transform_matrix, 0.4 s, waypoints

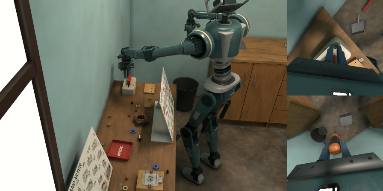R 499 -301 229, -1 -1 -100, -17 98 -1, 30. L 581 340 75, 0 -1 -100, -32 -95 1, 13. Base. Camera -919 1681 1275, 58 -59 -56, -71 -71 2
right matrix: -0.985 -0.173 -0.006 0.499 -0.173 0.985 -0.013 -0.301 0.008 -0.012 -1.000 0.229; gripper: 0.030
left matrix: 0.948 -0.317 -0.004 0.581 -0.317 -0.948 -0.010 0.340 0.000 0.010 -1.000 0.075; gripper: 0.013
base: 0.000 0.000 0.000

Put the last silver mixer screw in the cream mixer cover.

right gripper: 0.000
left matrix: 0.948 -0.317 -0.001 0.550 -0.317 -0.948 -0.008 0.333 0.002 0.008 -1.000 0.231
